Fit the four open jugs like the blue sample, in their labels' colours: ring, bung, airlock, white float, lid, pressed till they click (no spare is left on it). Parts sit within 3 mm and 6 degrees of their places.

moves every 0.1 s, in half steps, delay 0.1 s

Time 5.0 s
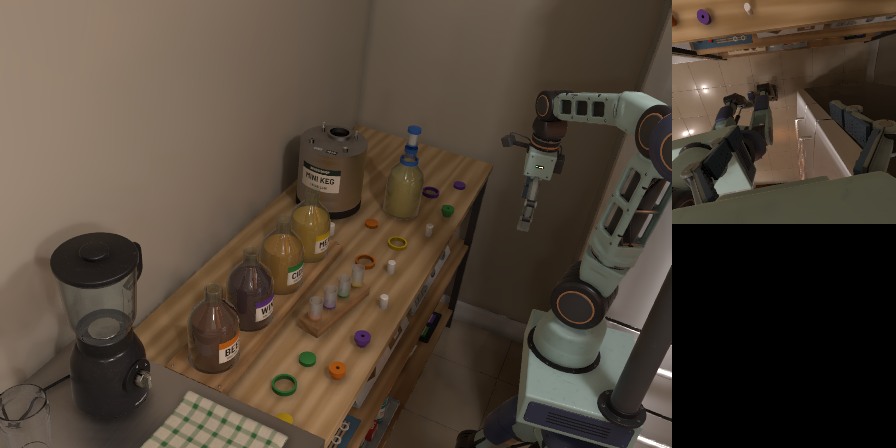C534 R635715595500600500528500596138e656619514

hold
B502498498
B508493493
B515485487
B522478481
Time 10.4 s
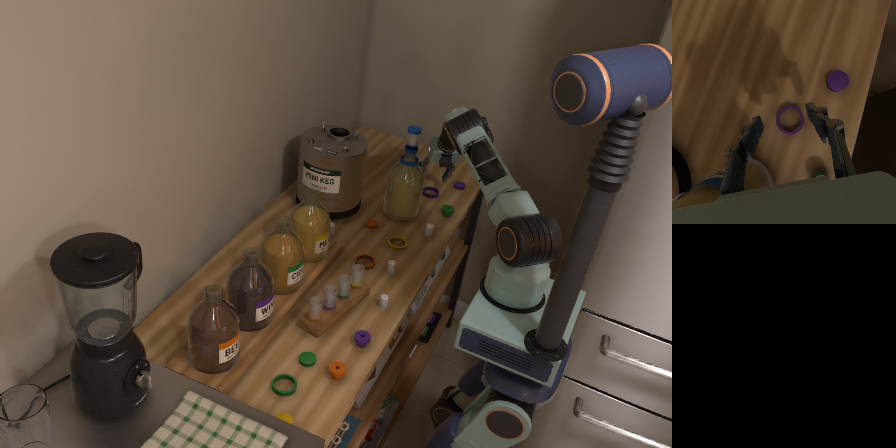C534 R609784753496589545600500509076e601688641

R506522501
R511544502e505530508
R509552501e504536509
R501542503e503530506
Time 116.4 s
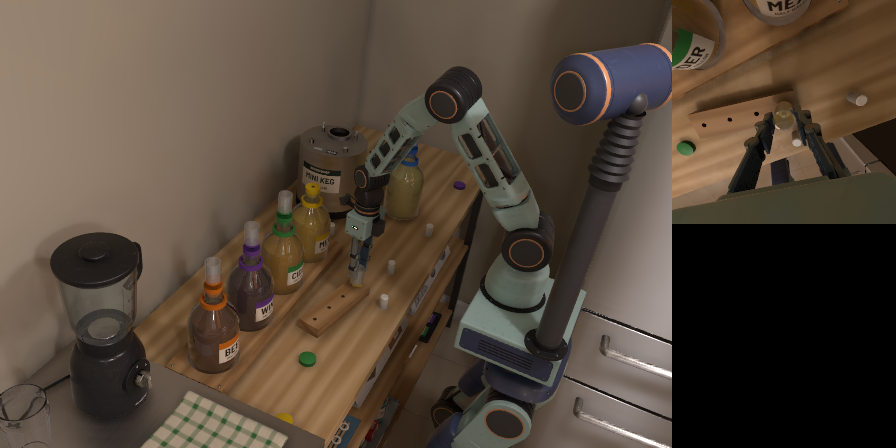C534 R543779615499600500557500582034e574637576

hold
R500480500
R497454501
R494428506
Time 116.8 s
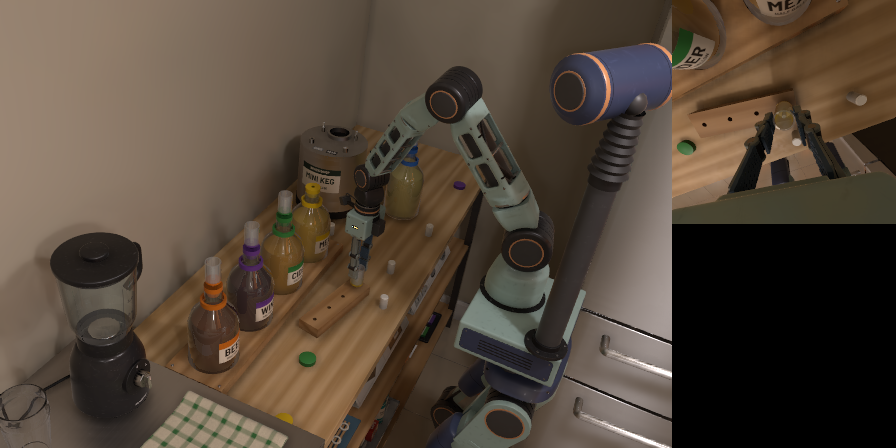C534 R543778615500600500557500582034e575636575

R488414512501502498500
R476410525
R466414538498502499500e514490488
R459416546498504499500e504498498
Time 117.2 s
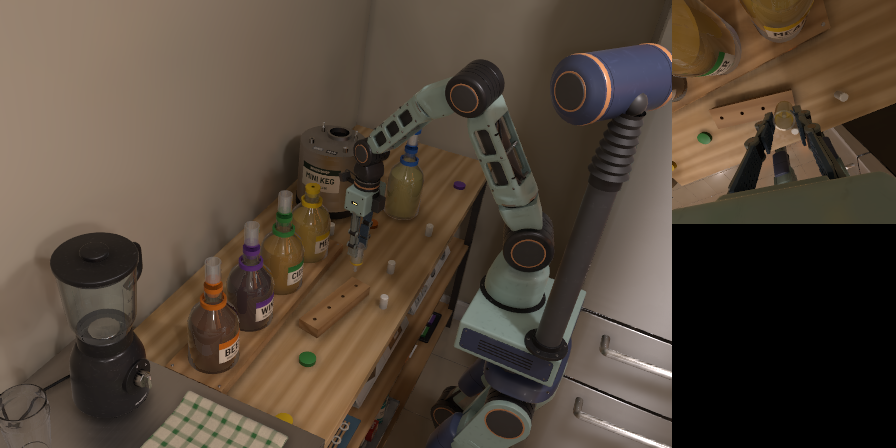C534 R540760618500600501558500582034e583630570

R456416546e500502504
R456416546500502500500
R456416546500502500500
R456418546500504500500
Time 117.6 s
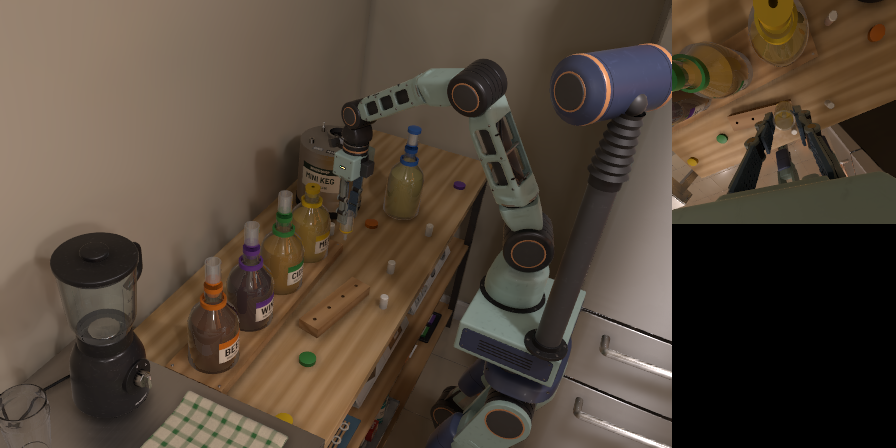C534 R531742627500600500560500580034e584630571

R455418548
R452422550500504500500
R450428554
R446444556500502500500
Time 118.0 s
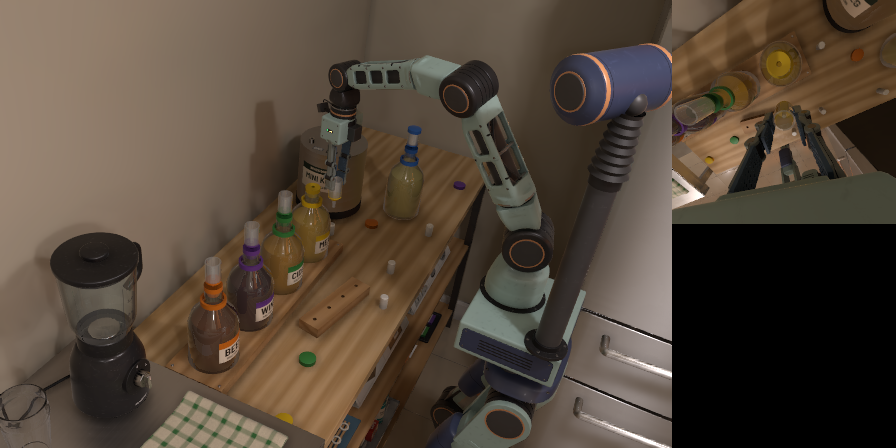C534 R522724637500600500562500579034e580633575

R446460556
R456482546
R471496534501502503500
R483502518
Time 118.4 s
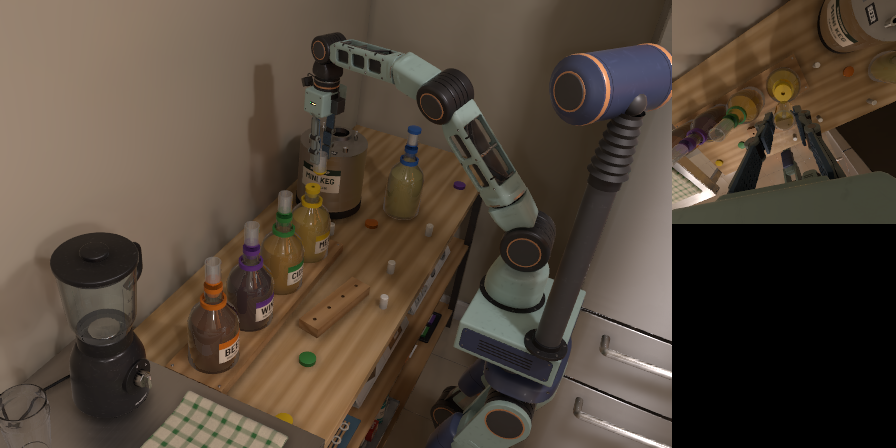C534 R511714649501600500562500578034e571642585

R491502507
hold
R499500502
hold
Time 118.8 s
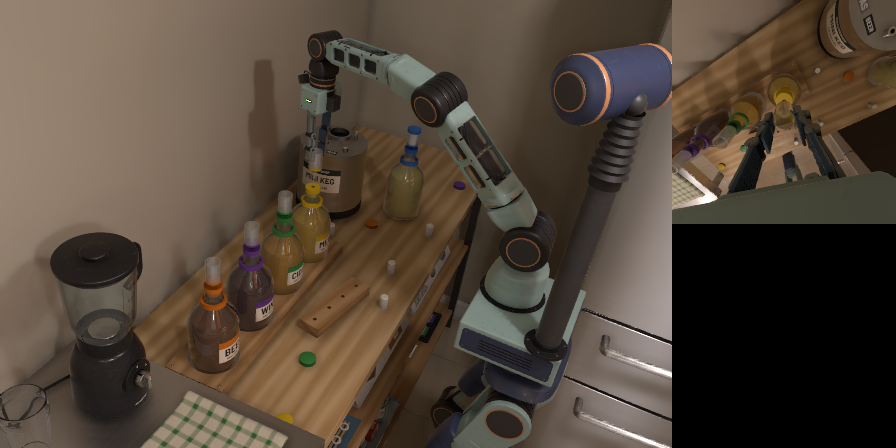C534 R509714651500600500563500578034e569645587

hold
hold
R498516499
R498530499
R498534499
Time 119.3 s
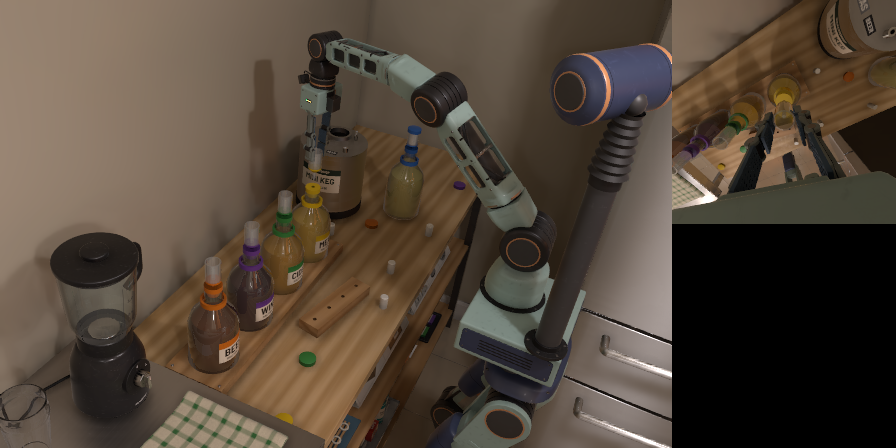C534 R509715651500600500563500578034e569645587

R500528500
R501528498
R500530500
R500530500
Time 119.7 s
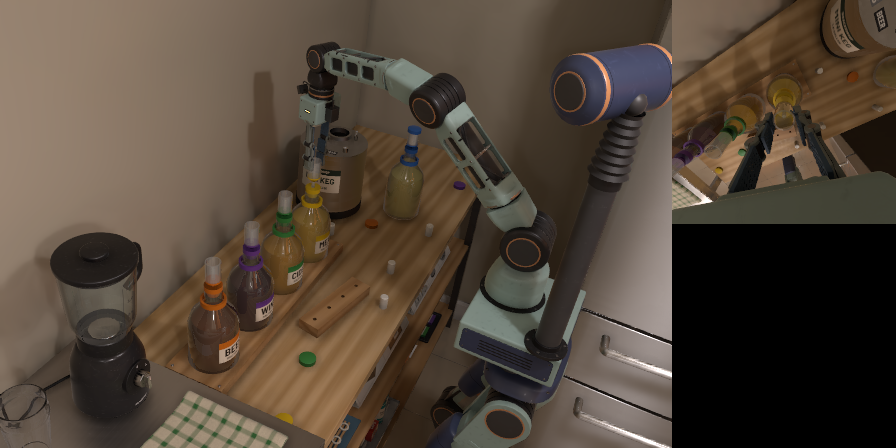C534 R509722651500600500563500578034e568645587

R502532501
R502530501
R500540500
R499542502
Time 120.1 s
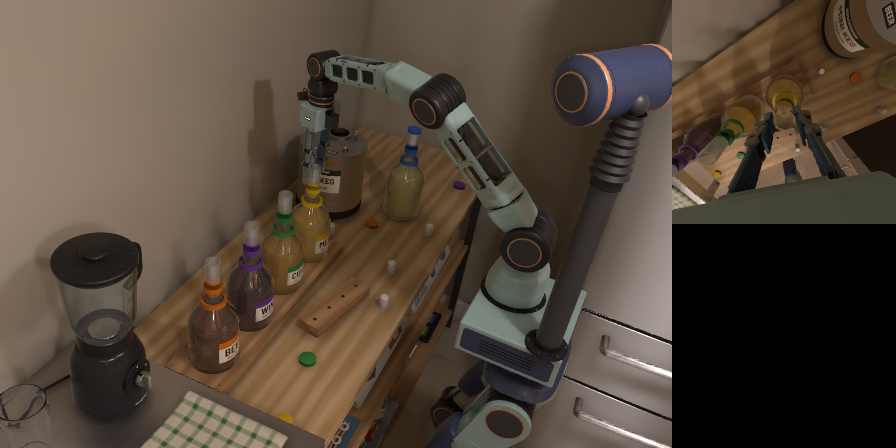C534 R509726651498600501563500578034e568645587

hold
hold
hold
R500520500
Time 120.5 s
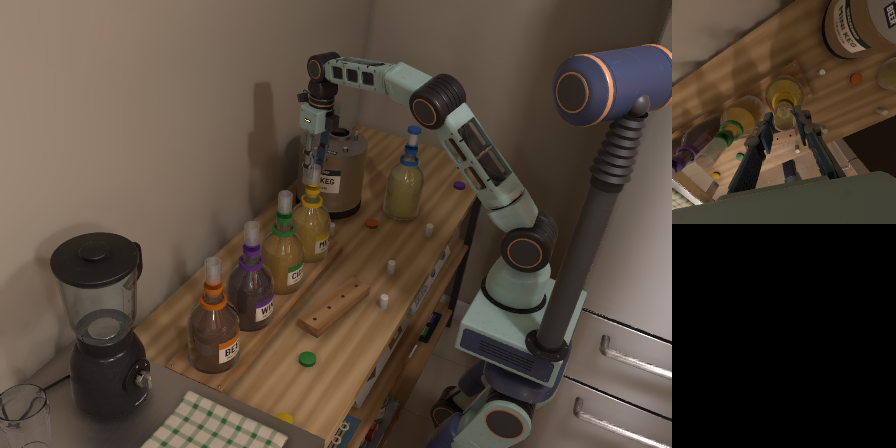C534 R509727651498600501563500578034e568646586

R500508500
R500502500
R501500498498500499513
R501498498
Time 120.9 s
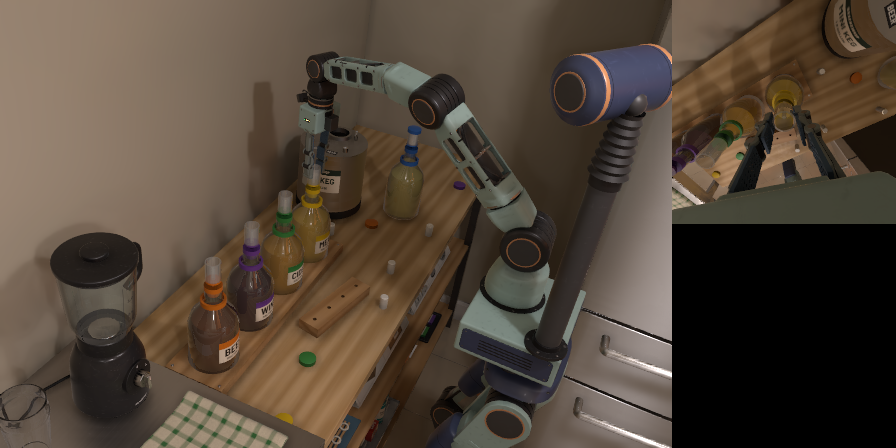C534 R509727651499600501563500578034e568646586

R500498500e493502496
hold
R500500500
hold
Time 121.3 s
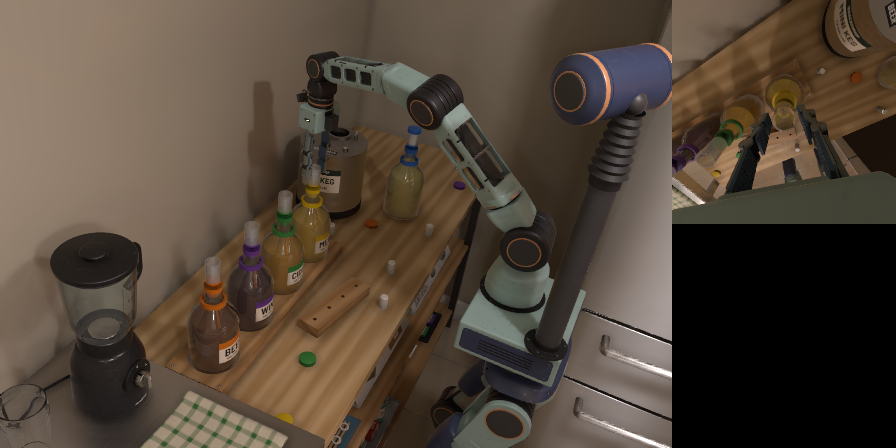C534 R509727651499600500563500578047e567646586

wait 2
R502478501
R508456502500502500500
R523448509500506500500
R539458516500510500500
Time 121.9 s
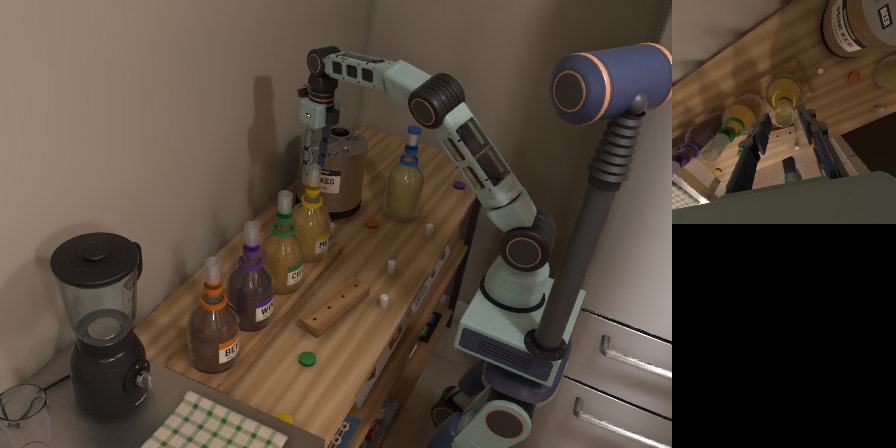C534 R510722651499600500563500577047e568645586

R563476528500514500500
R580498533500516500500
R589520538500518500500
R586538539501518498500
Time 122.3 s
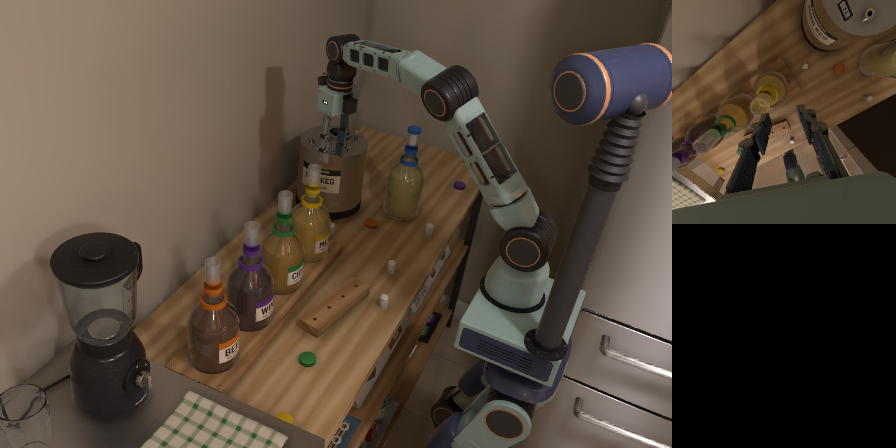C534 R522717656499600500571500571047e575639586

R583548537499518497500
R583554537498520499500
R580558538500520500500
R578562537501518498500
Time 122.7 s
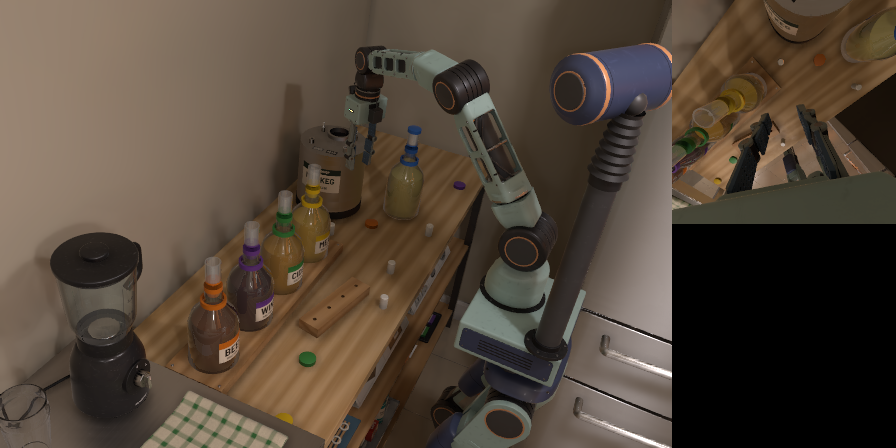C534 R541726664499600500580501560047e580637588

R575564535501518498500
R574566537500518500500
R574566537500520500500
R572566536501520498500e498522531
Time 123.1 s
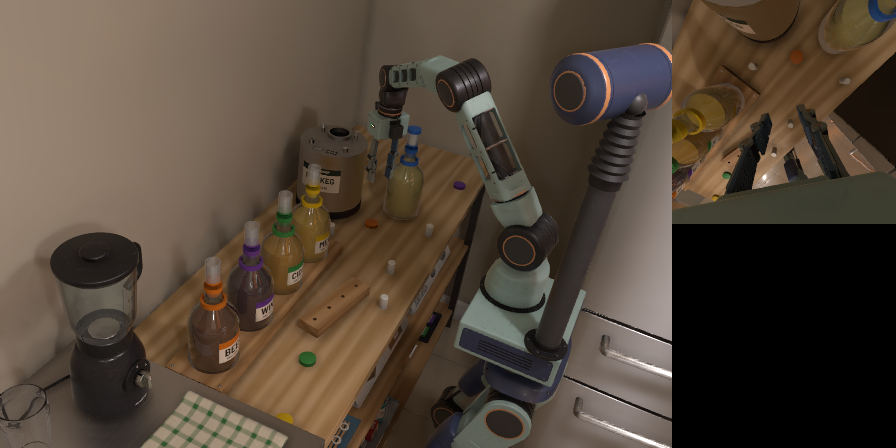C534 R557740672500600500587500549047e582639594

R573564534501518498500e499524534
R575564535500518500493e503524541
R576564536502520501500
R576564536502520501500
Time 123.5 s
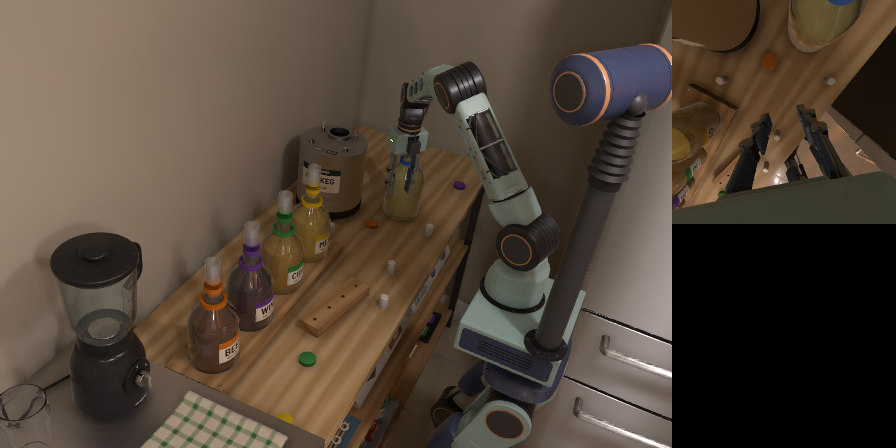C534 R574754680500600499593500536047e582644603

R576562536501518498500
R576560536501518498500
R571558533500514500500
R563552530502510501500
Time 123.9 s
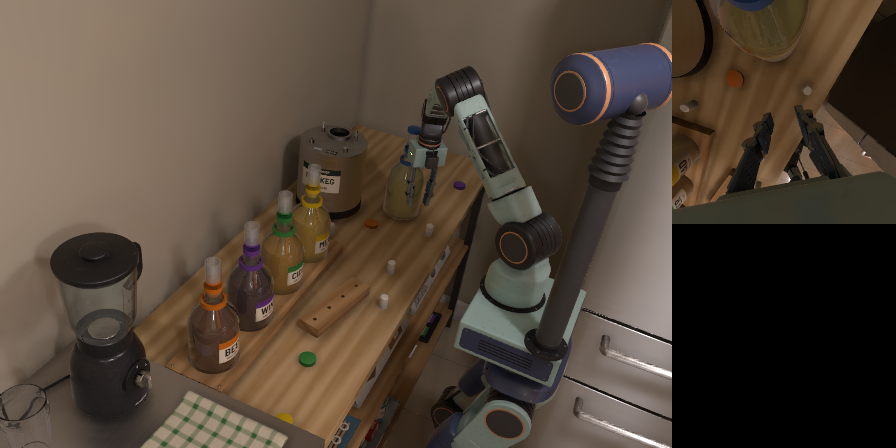C534 R590768687500600500598500522040e585651614

R549540524
R529526515
R515514506
R507504504
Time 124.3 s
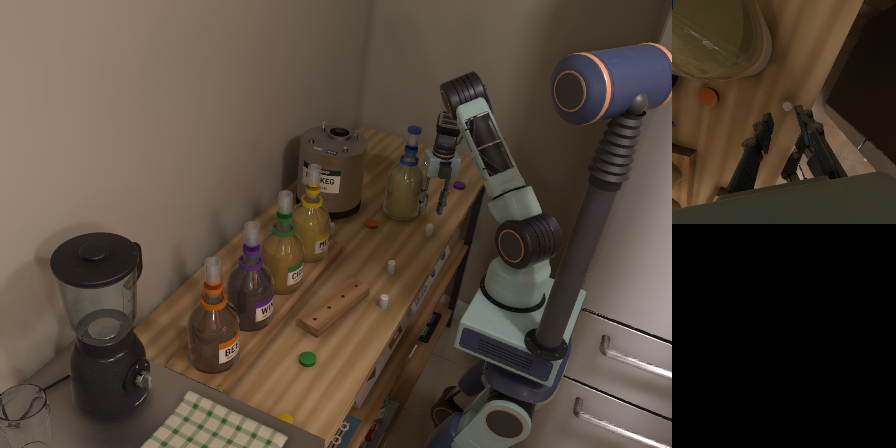C534 R601777692500600500598500517040e590657622

hold
R500500500
hold
hold
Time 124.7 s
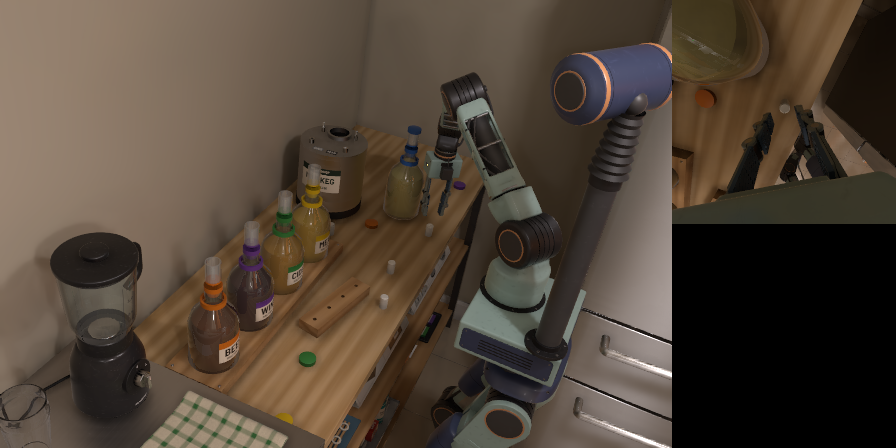C534 R602778693500600500598500517040e590657622

hold
R503524499
R504548498
R501556498
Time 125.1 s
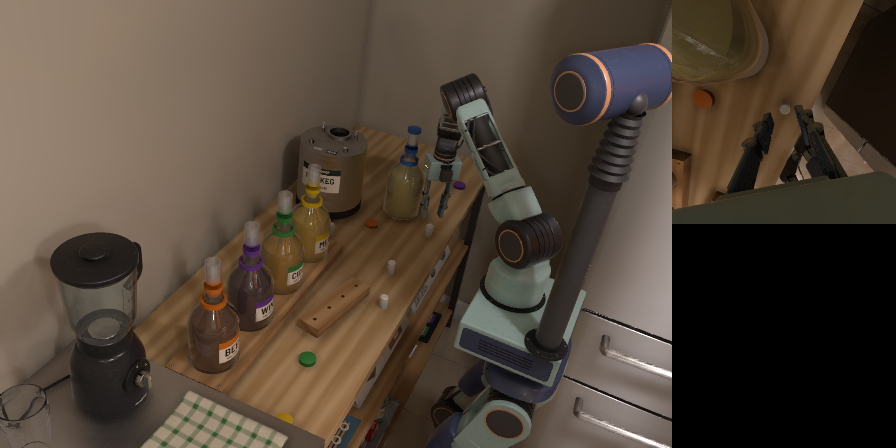C534 R602781693500600500598500517040e590658623

R498548499
R500530500
R500514500500500500500
R500504500
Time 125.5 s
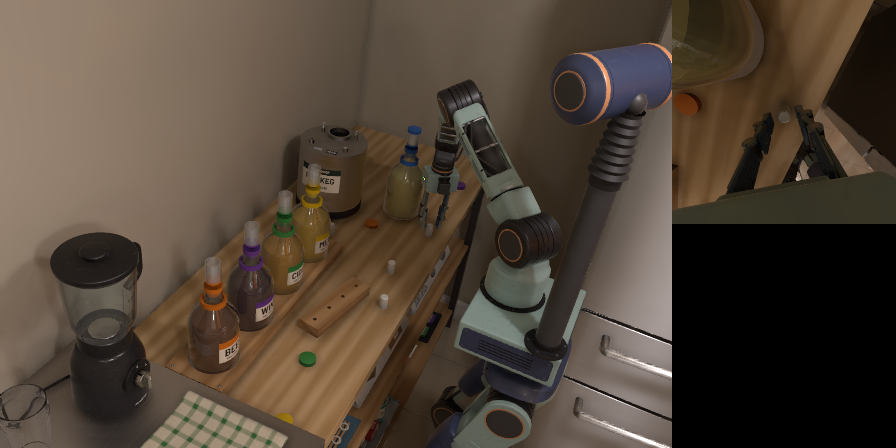C534 R602790693500600500598500517040e590663627

R500502500
R500502500500500500479
hold
hold
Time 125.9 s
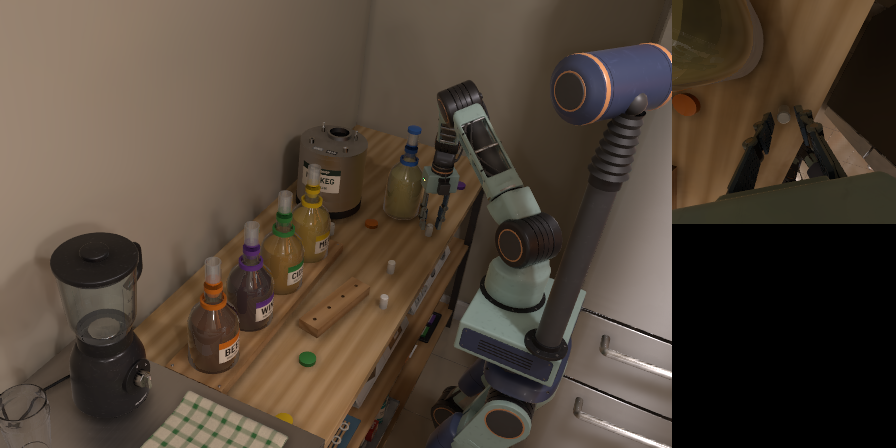C534 R602791693500600500598500517034e590664627

hold
hold
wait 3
R496478500
R489454496500498500500
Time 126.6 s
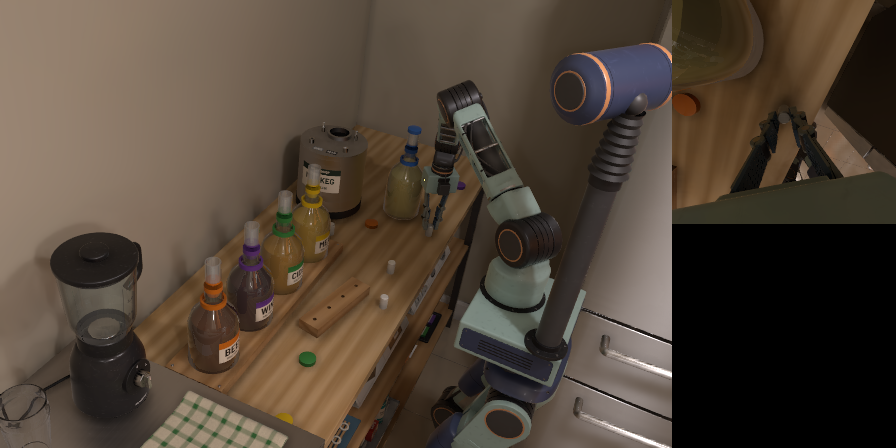C534 R602791692500600500598500517021e590664627

R470434487500492500500e485462463
R453426477500486500500
R437424472500482500500
R430428468498482499500
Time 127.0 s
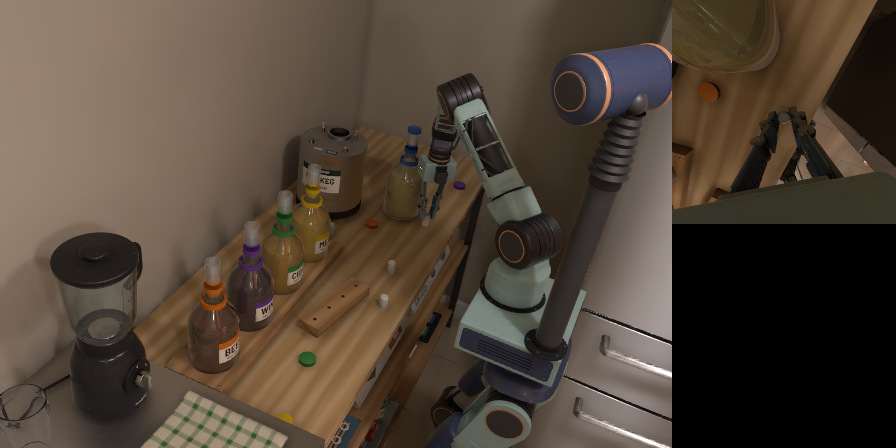C534 R596778690500600500597500523021e588656619

R429432467498482499500
R424434467500482500500
R425436465500482500500
R424436467498482499500
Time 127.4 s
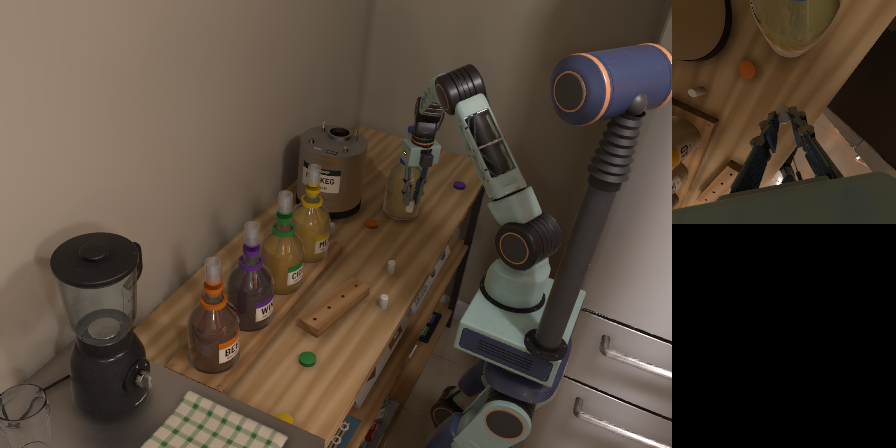C534 R581763683500600501593500536021e584647608

R424434467498482499500
R427434466500482500500
R427434466500480500500
R429434467497482501500
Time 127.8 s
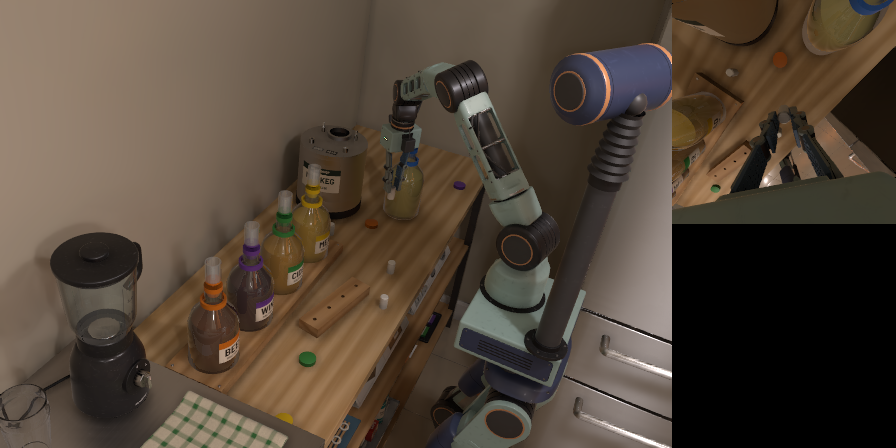C534 R564748676500600501587499548021e582641598

R426434468497482501500
R427432466500482500500e490492471
R427434466500482500500e487496474
R424434467499482502500e488498481
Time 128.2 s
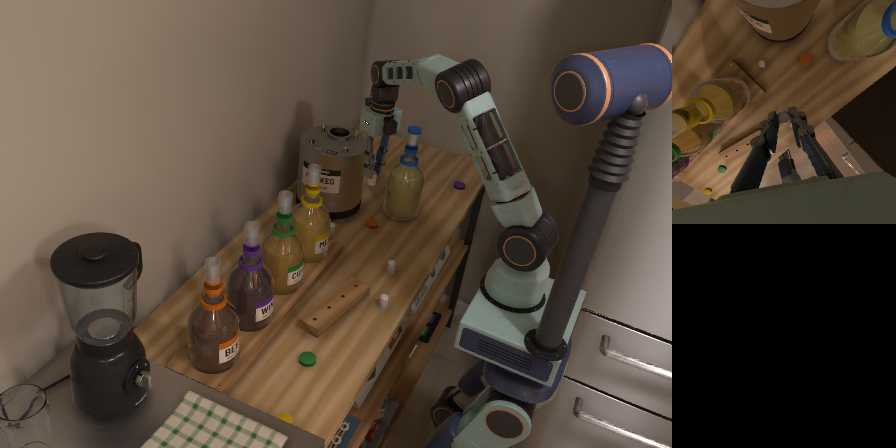C534 R548733669501600500580499560021e581638591

R426438468499482502500
R425442465500482500500
R421444465500482500500
R417448463500482500500
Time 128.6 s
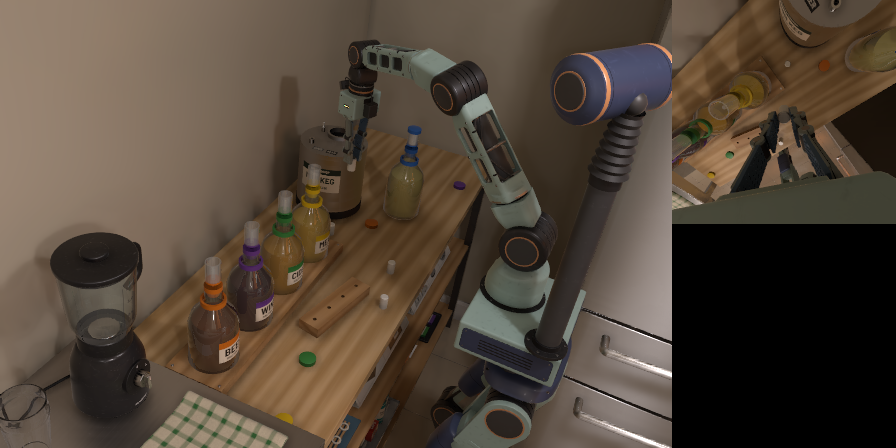C534 R532720661500600501571499570021e578638587

R419458464497486501500
R424468467497490501500
R443480475
R462488482
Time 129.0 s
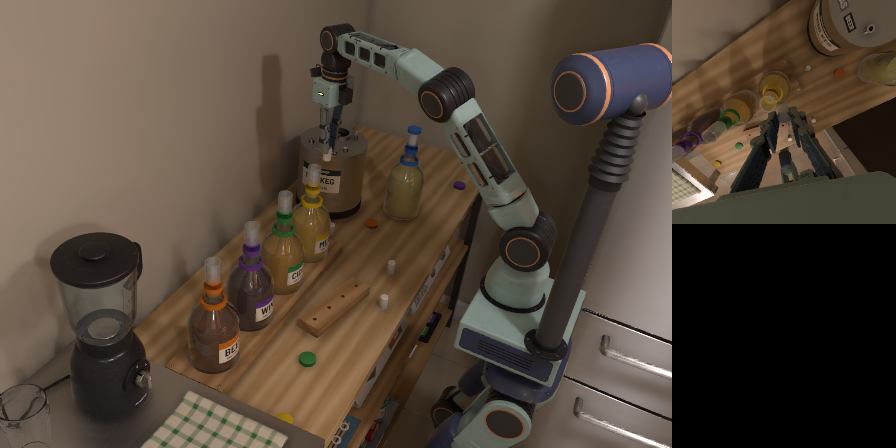C534 R515710654501600500563500578021e572643587

R482496492
R492498498
hold
hold
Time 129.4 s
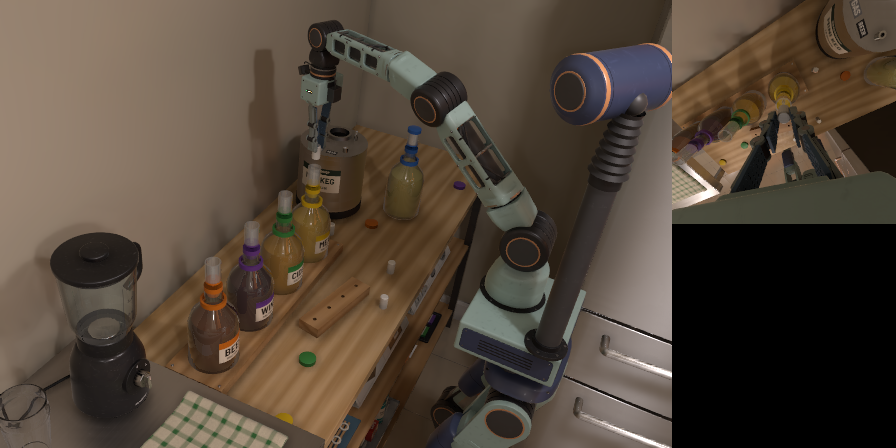C534 R509708651500600500563500578021e569645588

hold
hold
hold
R500516500
R501534498
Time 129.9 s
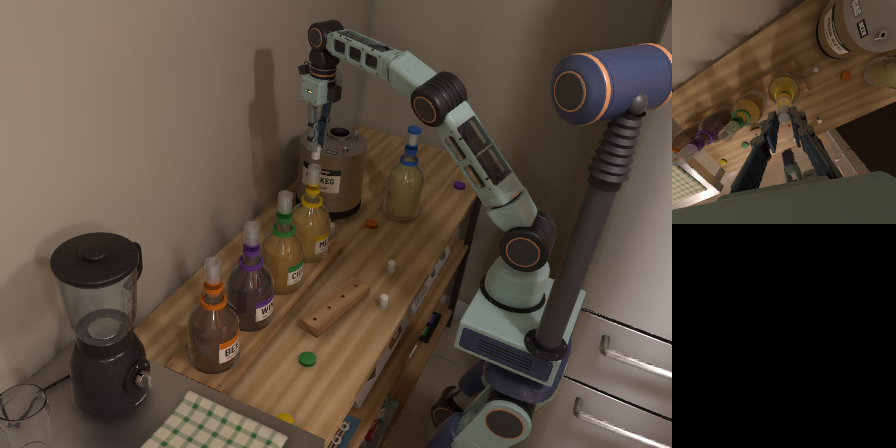C534 R509708651500600500563500578021e569645588

R499548497
R498548499
R500540500
R500528500
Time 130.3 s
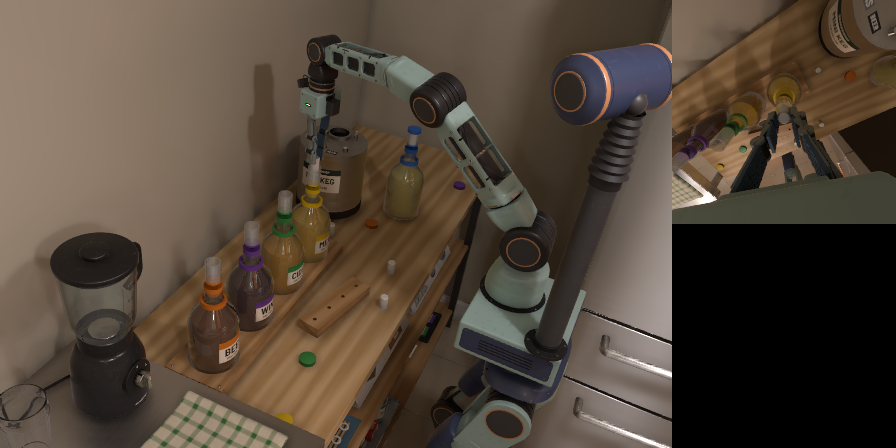C534 R509718651500600500563500578021e569645587

R501514498
R500508500
hold
R500500500500500500519
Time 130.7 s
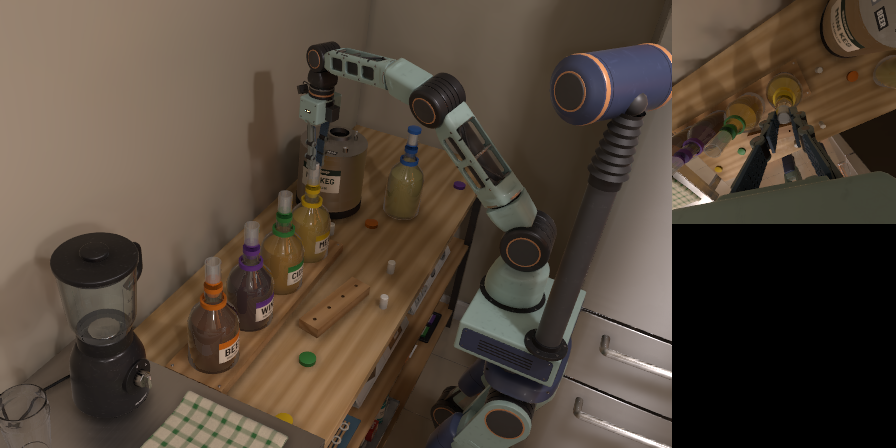C534 R509721651500600500563500578021e568645587

hold
hold
hold
hold
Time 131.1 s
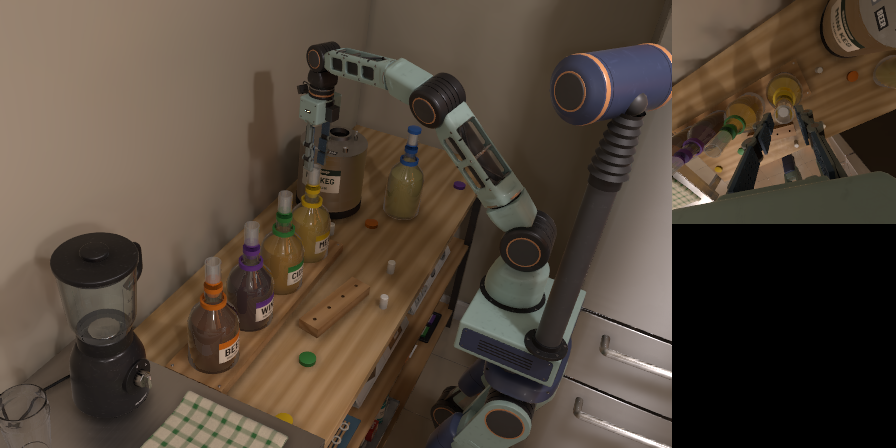C534 R509721651500600500563500578040e568645587

hold
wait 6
R502486508
R507472520500502500500
R515474546500508500500
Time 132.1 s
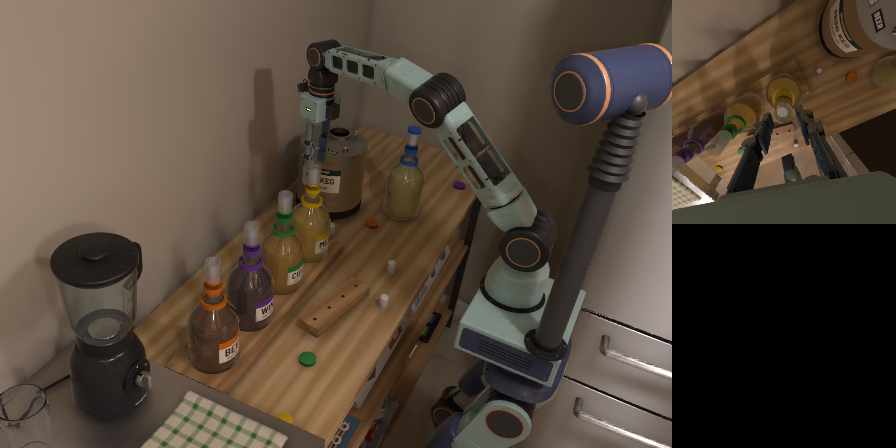C534 R509719652500600500563500578040e569645587

R523488567500516500500
R527514576500524500500
R527538569500526500500
R525564556500528500500
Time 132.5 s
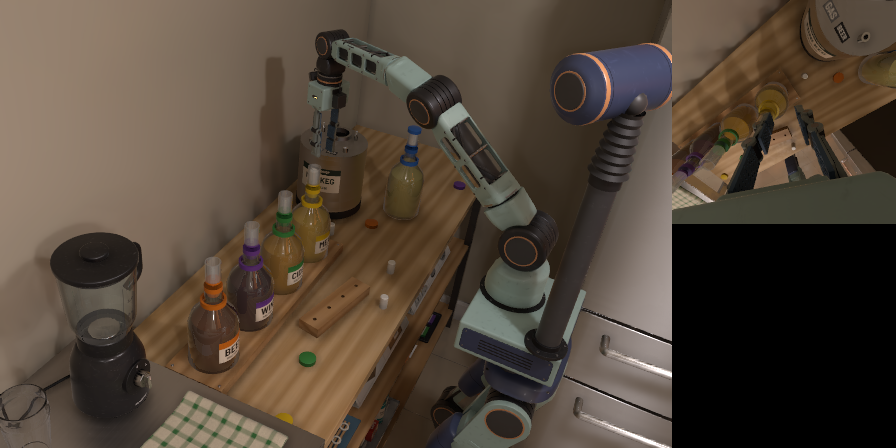C534 R514719666500600500573500569040e569650596

R522584545500530500500
R518596532502532501500e483526509
R516602524503532499500
R515602518503532499500
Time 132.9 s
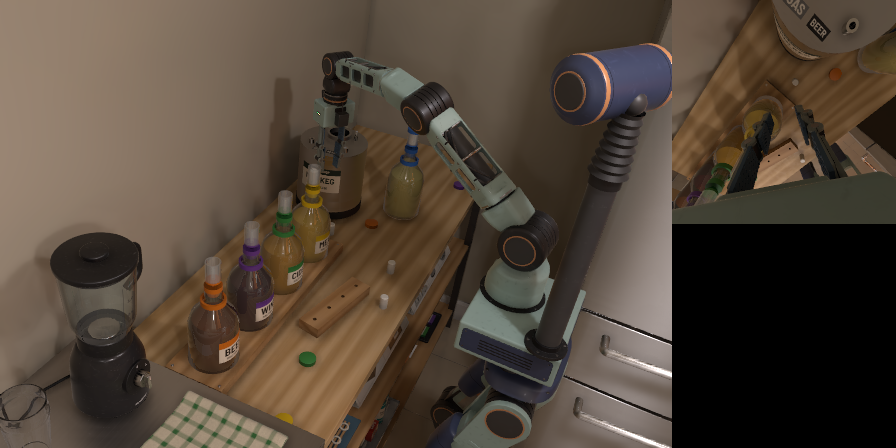C534 R519737675500600499586500550040e567657601

R514602520500532500500
R516602524500532500500
R516600524502532501500
R518594525502528501500
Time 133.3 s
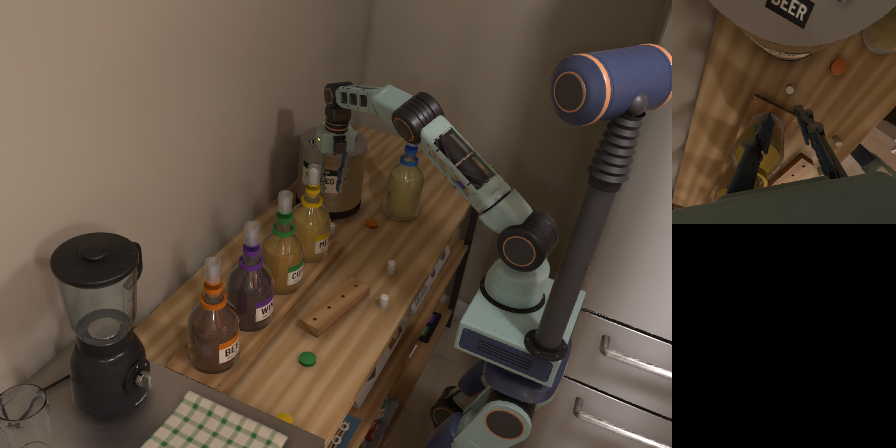C534 R523760679501600500596500528040e563665605

R515582525502522501500
R510564518500514500500
R506542510
R504520505
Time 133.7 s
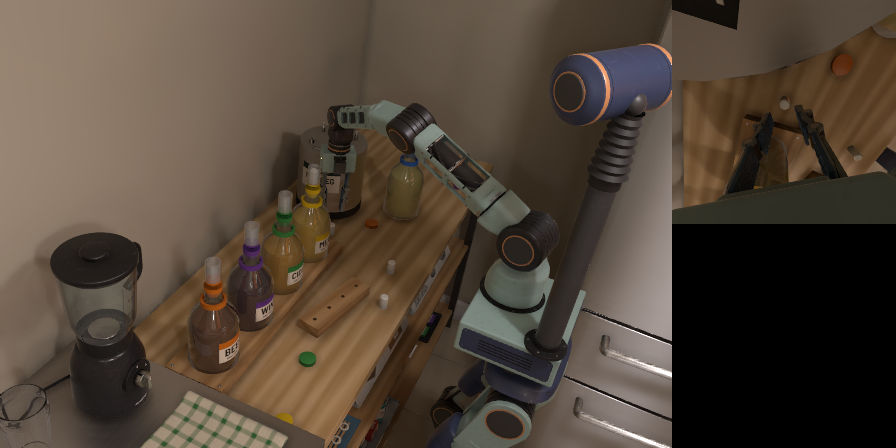C534 R525776684500600499599500514040e561674610

R502510501
hold
R500500500
hold
hold
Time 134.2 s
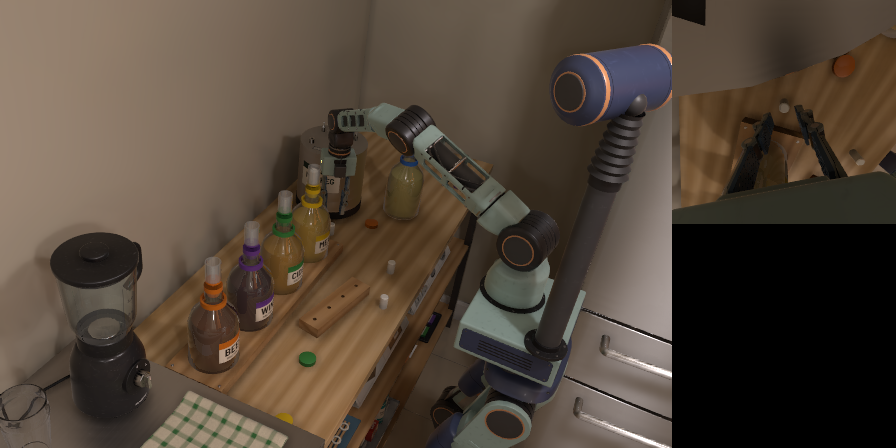C534 R526778684500600500599500514040e561676611

hold
R500524500
R500546500
R500556500
R500546500
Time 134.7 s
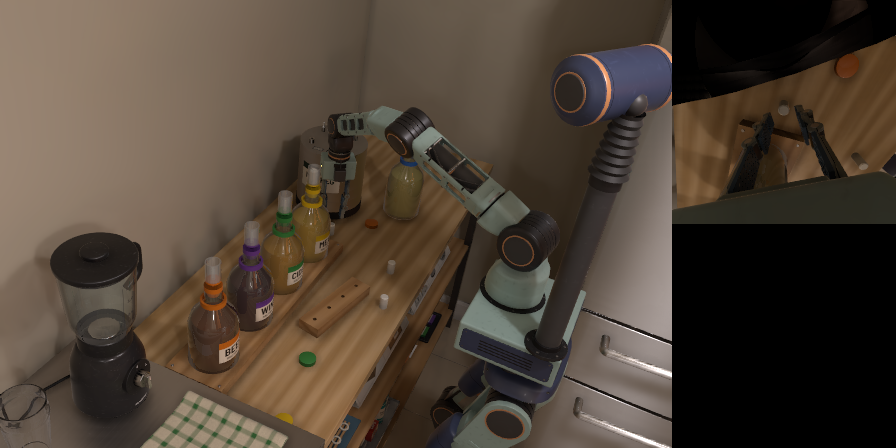C534 R526783684500600500599500514040e561678612

R501532498
R500516500
hold
R500502500
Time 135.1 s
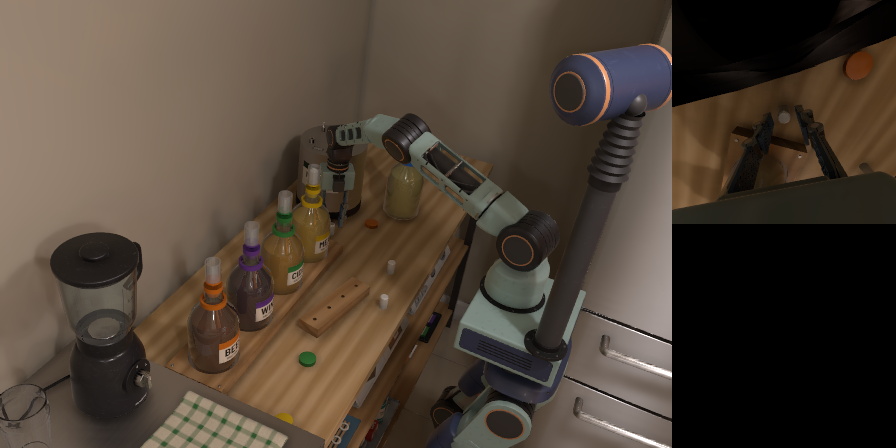C534 R526790684500600500599500515040e560682613

R500500500502500501478
R500500500
hold
hold
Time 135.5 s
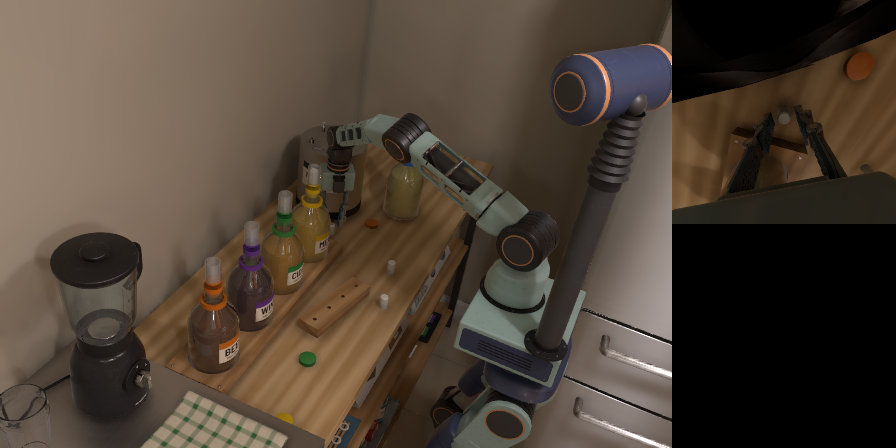C534 R526790684500600501599500515034e560682613

hold
hold
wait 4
R501478498
R502454492500498500500
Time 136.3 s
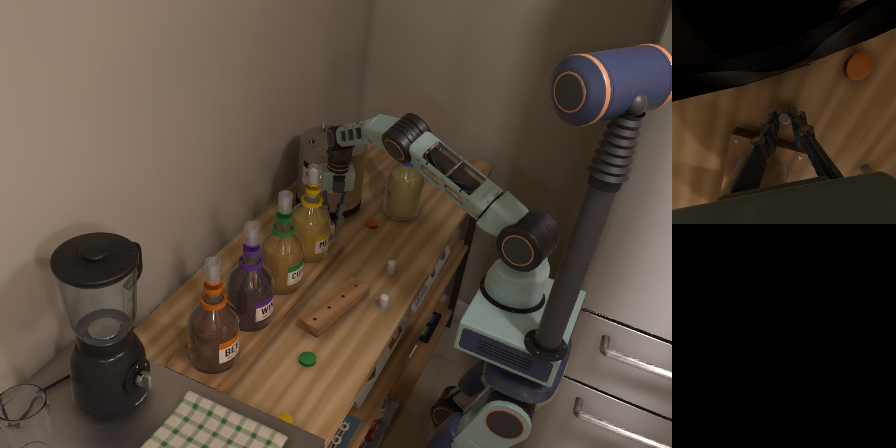C534 R526790684500600501599500515021e560682613

R509430477500488500500e501444470
R513416461498478499500
R514412448500472500500
R517416440500472500500
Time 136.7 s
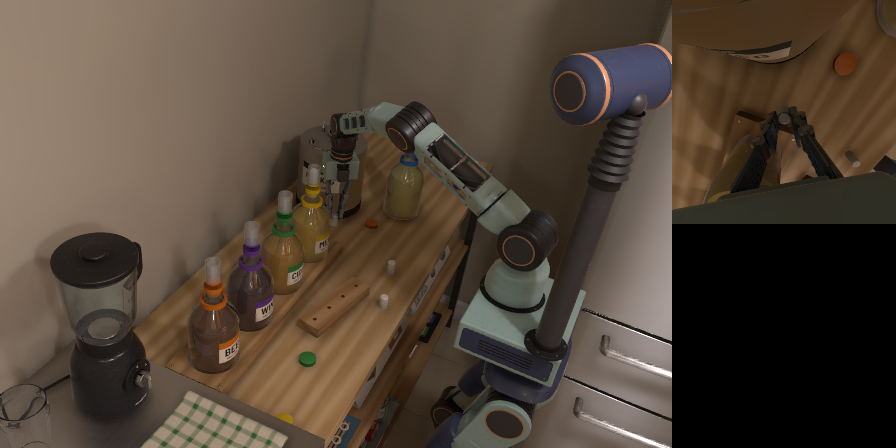C534 R527777680500600500597500523021e561670607

R514418434499470497500
R508420431499470497500
R499424430498472499500
R493422429498472499500
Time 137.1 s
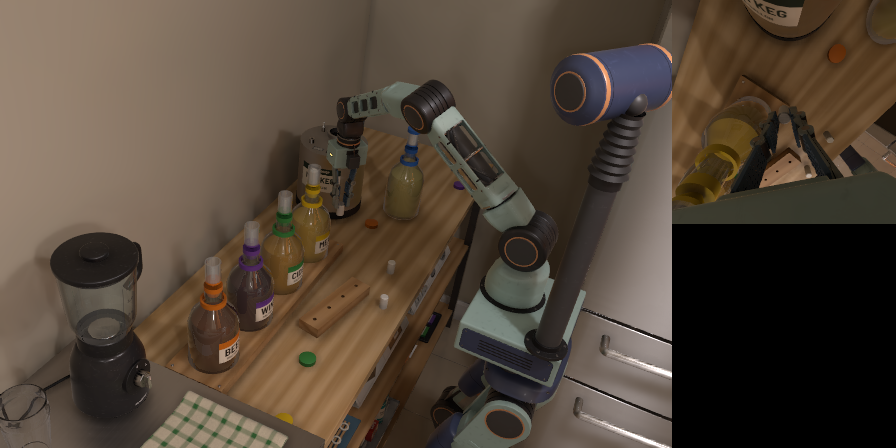C534 R530759666499600501590500543021e567651594

R483422430499472497500
R474424434499472497500
R466426436498470499500
R459428439498470499500
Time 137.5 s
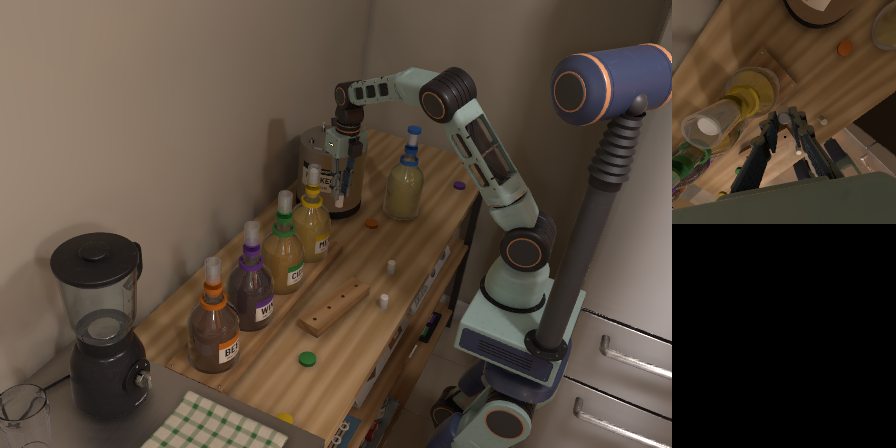C534 R527742651500600501579500561021e573640583

R454430440498472499500
R446432442498472499500
R441434442498472499500e494498475
R440438441498472499500
